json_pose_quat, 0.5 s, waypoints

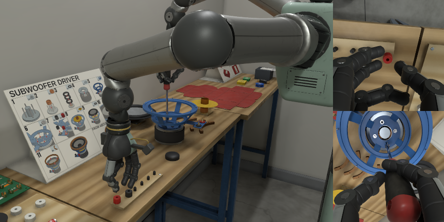R 545 -21 1096, 9 -5 -99, 77 64 3, 25, tips 0 -13 145, 23 0 141, 0 30 150, -23 3 140. L 431 466 922, -1 0 -100, 1 100 0, 18, tips 0 18 145, 23 -15 147, 0 -17 146, -23 20 108. Base. Camera -15 1076 1380, 43 -84 -32, -88 -47 3
{"right": {"position": [0.545, -0.021, 1.096], "rotation": [0.050, 0.425, 0.904, -0.005], "gripper": 0.025, "thumb": [0.000, -0.013, 0.145], "index": [0.023, 0.000, 0.141], "middle": [0.000, 0.030, 0.150], "ring": [-0.023, 0.003, 0.140]}, "left": {"position": [0.431, 0.466, 0.922], "rotation": [0.006, -0.006, -1.000, -0.002], "gripper": 0.018, "thumb": [0.000, 0.018, 0.145], "index": [0.023, -0.015, 0.147], "middle": [0.000, -0.017, 0.146], "ring": [-0.023, 0.020, 0.108]}, "base": [0.000, 0.000, 0.000]}

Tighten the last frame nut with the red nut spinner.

{"right": {"position": [0.545, -0.020, 1.101], "rotation": [0.046, 0.675, 0.736, -0.024], "gripper": 0.011, "thumb": [0.000, -0.010, 0.144], "index": [0.023, 0.002, 0.142], "middle": [0.000, 0.024, 0.149], "ring": [-0.023, 0.003, 0.141]}, "left": {"position": [0.431, 0.465, 0.922], "rotation": [0.005, -0.008, -1.000, -0.002], "index": [0.023, -0.014, 0.147], "middle": [0.000, -0.018, 0.146]}}
